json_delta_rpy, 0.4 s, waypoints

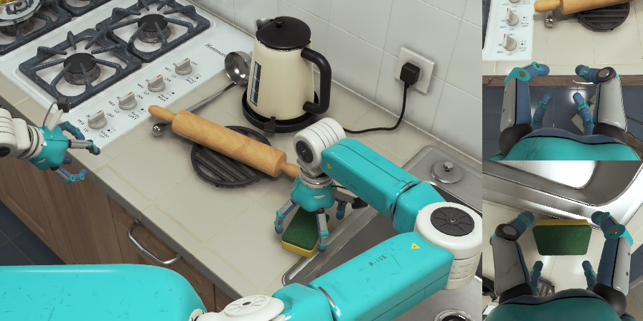R 451 -396 964, 1 1 -100, -26 96 1, 108, tips 0 -60 124, 60 0 124, 0 61 123, -61 0 123. L 569 47 1035, 47 -48 -74, -13 -87 47, 56, tips 0 34 123, 35 0 123, 0 -35 123, -34 0 123. Camera -344 -261 1964, 69 0 -72, -1 -100 -1

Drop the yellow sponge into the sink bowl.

{"right": {"position": {"x": 2.8, "y": 3.5, "z": -9.7}, "rotation": {"roll": 0.0, "pitch": 0.1, "yaw": 0.5}, "thumb": {"thumb_x": 0.0, "thumb_y": -0.2, "thumb_z": 0.0}, "index": {"index_x": 0.4, "index_y": 0.0, "index_z": -0.1}, "middle": {"middle_x": 0.0, "middle_y": -0.6, "middle_z": -0.3}, "ring": {"ring_x": 0.7, "ring_y": 0.0, "ring_z": 0.4}}, "left": {"position": {"x": 0.2, "y": 0.0, "z": -0.1}, "thumb": {"thumb_x": 0.0, "thumb_y": 0.1, "thumb_z": 0.0}, "index": {"index_x": -0.2, "index_y": 0.0, "index_z": 0.8}, "middle": {"middle_x": 0.0, "middle_y": -0.1, "middle_z": -0.1}, "ring": {"ring_x": -0.4, "ring_y": 0.0, "ring_z": 0.8}}}
